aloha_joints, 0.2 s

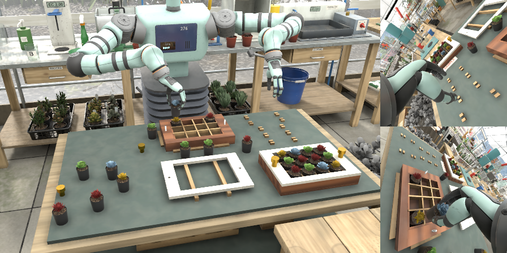R joints 66 53 -52 118 84 -81 55, 471 -71 139, 0 -1 -100, 71 71 0, 32, tips 13 16 105, 18 60 105, 3 60 105. L joints 60 85 -48 120 85 -79 78, 501 300 173, -1 0 -100, -100 0 1, 50, tips 13 -8 105, 18 -71 106, 3 -70 105. Torso joints 236. Base. Camera 1617 -262 699, -85 18 -49, 21 98 0
[1.045, 1.491, -0.839, 2.103, 1.490, -1.370, 1.368, 0.62, 0.013, -0.008, 0.105, 0.018, -0.071, 0.106, 0.003, -0.070, 0.105, 1.156, 0.920, -0.909, 2.068, 1.469, -1.421, 0.956, 0.39, 0.013, 0.016, 0.105, 0.018, 0.060, 0.105, 0.003, 0.060, 0.105, 0.236, 0.000, 0.000, 0.000]

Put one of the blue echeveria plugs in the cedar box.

[1.045, 1.491, -0.839, 2.104, 1.490, -1.371, 1.369, 0.62, 0.013, -0.008, 0.105, 0.018, -0.071, 0.106, 0.003, -0.070, 0.105, 1.183, 0.809, -0.974, 2.072, 1.384, -1.463, 1.082, 0.21, 0.014, 0.024, 0.104, 0.018, 0.055, 0.104, 0.003, 0.057, 0.104, 0.236, 0.000, 0.000, 0.000]
